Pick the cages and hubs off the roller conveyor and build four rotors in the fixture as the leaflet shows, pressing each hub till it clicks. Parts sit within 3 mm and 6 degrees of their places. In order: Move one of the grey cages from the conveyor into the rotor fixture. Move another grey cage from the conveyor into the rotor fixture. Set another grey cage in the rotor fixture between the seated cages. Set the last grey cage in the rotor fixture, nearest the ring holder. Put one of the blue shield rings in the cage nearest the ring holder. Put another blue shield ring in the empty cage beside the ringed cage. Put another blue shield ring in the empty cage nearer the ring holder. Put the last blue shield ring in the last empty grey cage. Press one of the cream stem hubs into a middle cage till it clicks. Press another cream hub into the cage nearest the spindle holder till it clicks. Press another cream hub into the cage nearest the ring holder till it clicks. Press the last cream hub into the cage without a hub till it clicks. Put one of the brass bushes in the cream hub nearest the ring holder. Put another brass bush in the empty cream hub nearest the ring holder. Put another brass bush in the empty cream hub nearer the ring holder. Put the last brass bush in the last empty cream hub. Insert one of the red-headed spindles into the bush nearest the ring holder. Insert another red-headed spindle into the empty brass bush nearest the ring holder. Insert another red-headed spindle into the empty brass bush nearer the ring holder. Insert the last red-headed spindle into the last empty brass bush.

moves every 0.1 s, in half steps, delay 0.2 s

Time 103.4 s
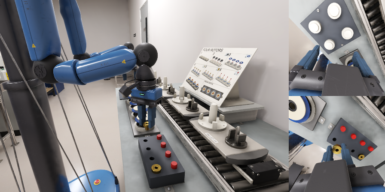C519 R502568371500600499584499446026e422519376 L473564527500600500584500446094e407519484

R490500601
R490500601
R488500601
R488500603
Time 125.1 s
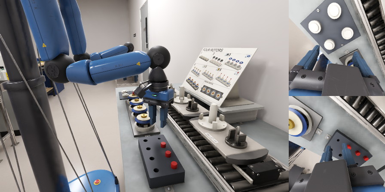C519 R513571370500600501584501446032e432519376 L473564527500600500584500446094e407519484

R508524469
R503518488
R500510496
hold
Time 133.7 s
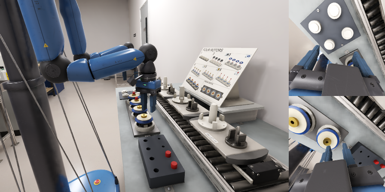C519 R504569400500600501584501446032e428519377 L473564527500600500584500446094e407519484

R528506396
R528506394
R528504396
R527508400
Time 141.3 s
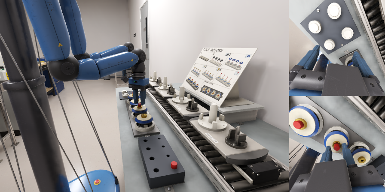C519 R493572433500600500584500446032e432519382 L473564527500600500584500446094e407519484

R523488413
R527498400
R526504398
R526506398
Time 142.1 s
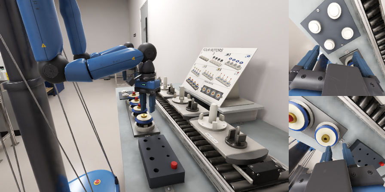C519 R504568395500600500584501446032e427519377 L473564527500600500584500446094e407519484

R528506398
R528504398
R528504398
R529506400
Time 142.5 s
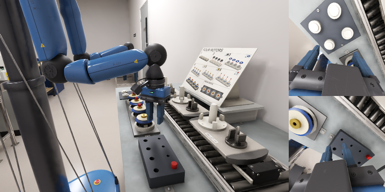C519 R509569375500600500584501446032e430519376 L473564527500600500584500446094e407519484

R529506400
R527508404
R523512413500500498500
R518520431
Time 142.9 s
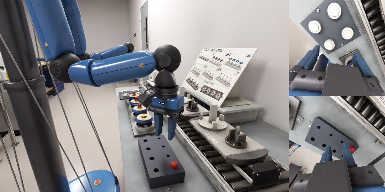C519 R516570353500600500584500446032e439518373 L473564527500600500584500446094e407519484

R513526453
R509524475
R503518490
R500510498
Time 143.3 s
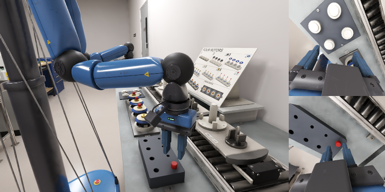C519 R520575337500600501584500446032e446516368 L473564527500600500584500446094e407519484

hold
hold
hold
R500508500
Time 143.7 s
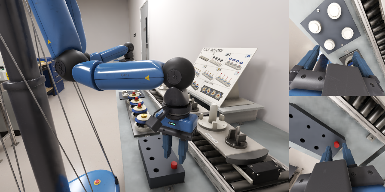C519 R520577336500600500584500446032e447516367 L473564527500600500584500446094e407519484

R500518500
R500524500
R498528500
R500522500
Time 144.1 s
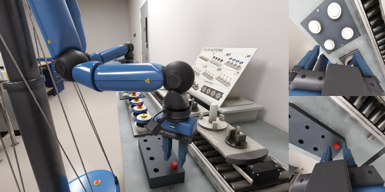C519 R521580336500600500584500446032e447516367 L473564527500600500584500446094e407519484

R500512500
R500504500
hold
R500500500500500500469
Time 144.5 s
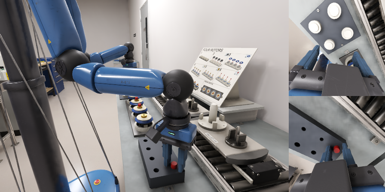C519 R520584336500600500584500446032e447516367 L473564527500600500584500446094e407519484

hold
hold
hold
hold
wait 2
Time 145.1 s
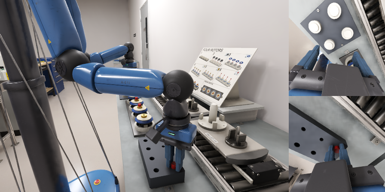C519 R521584336500600500584500446017e447516367 L473564527500600500584500446094e407519484

hold
R500488500
R500472500
R500452500
R498434502
R498434506
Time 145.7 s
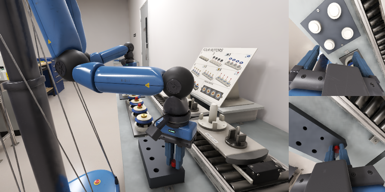C519 R521582336500600500584500446017e447516367 L473564527500600500584500446094e407519484

R495444516
R486458541
R480472567
R475484586
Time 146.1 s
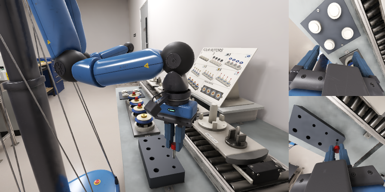C519 R520568338501600500584499446017e446516368 L473564527500600500584500446094e407519484

R473492596
R471498598
R471500598
R471500598
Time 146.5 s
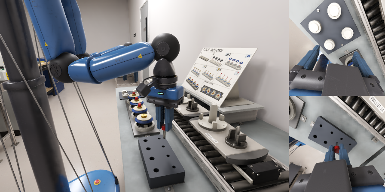C519 R515563356501600500584499446017e437518373 L473564527500600500584500446094e407519484

R471500598500500502500
R471500600
R471498598
R471500592
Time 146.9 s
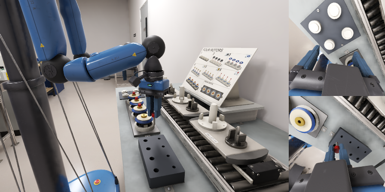C519 R508563378500600499584499446017e429519376 L473564527500600500584500446094e407519484

R475502586
R480506571
R485510553
R492512533
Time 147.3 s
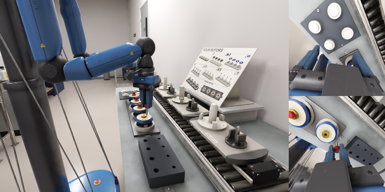C519 R501563398500600499584499446017e426519377 L473564527500600500584500446094e407519484

R497512516
hold
hold
R500500500
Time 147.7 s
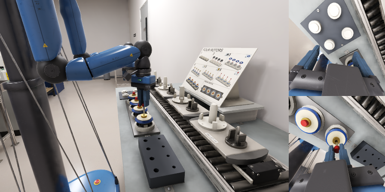C519 R499566406500600499584500446017e426519377 L473564527500600500584500446094e407519484

hold
hold
R498506500
R498512500
R498520500
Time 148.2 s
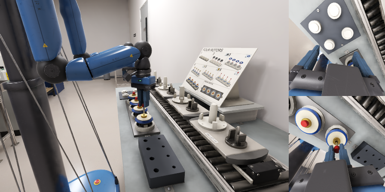C519 R499566406500600500584500446017e426519377 L473564527500600500584500446094e407519484

R500524500
R500526500
R500526500
R498524500
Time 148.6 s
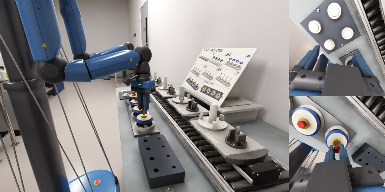C519 R499571407500600499584500446017e425519376 L473564527500600500584500446094e407519484

R498518500
R500512500
R500508500500500500515
hold
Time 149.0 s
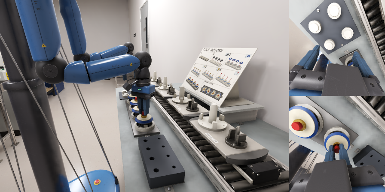C519 R499576407500600499584500446017e425519376 L473564527500600500584500446094e407519484

hold
hold
hold
hold
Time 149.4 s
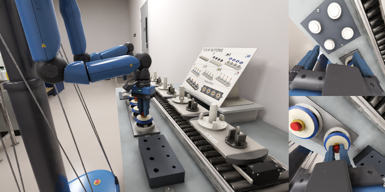C519 R499576407500600499584500446025e425519376 L473564527500600500584500446094e407519484

hold
hold
R500488500
R500474498500500500540
R502458494500500500540
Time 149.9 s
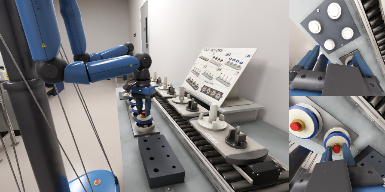C519 R499576407500600499584500446032e425519376 L473564527500600500584500446094e407519484

R505450484500500500540
R509458453500500500540
R516472425500500500540
R519486409500500500540
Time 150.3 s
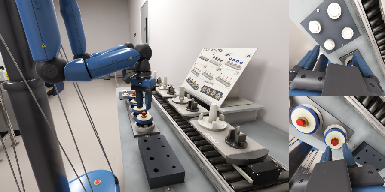C519 R500567403500600500584500446040e425519376 L473564527500600500584500446094e407519484

R521494401500500500532
R521498405
R519500413
R514500427
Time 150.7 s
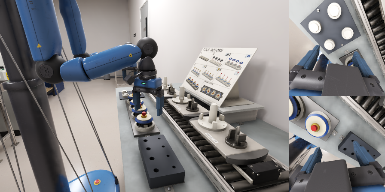C519 R503564386500600501584500446090e425519376 L473564527500600500584500446094e407519484

R511500443
R508500462
R505500478
R503500490
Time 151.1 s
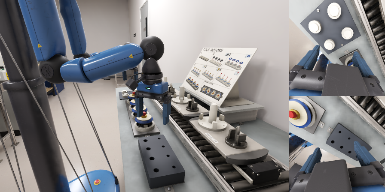C519 R507564369500600501584500445094e428519376 L473564527500600500584500446094e407519484

hold
hold
hold
hold
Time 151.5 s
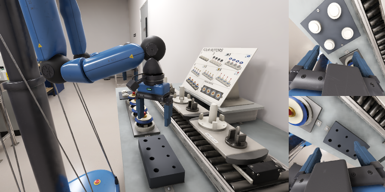C519 R508564367500600500584500446094e429519376 L473564527500600500584500446094e407519484

hold
hold
hold
hold
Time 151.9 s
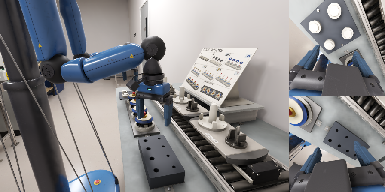C519 R508564367500600500584500446094e429519376 L473564527500600500584500446094e407519484

hold
hold
hold
hold
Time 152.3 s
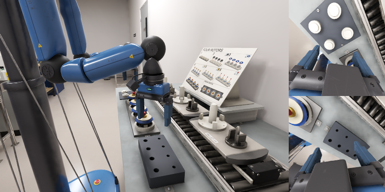C519 R508564367500600500584500446094e429519376 L473564527500600500584500446094e407519484

done
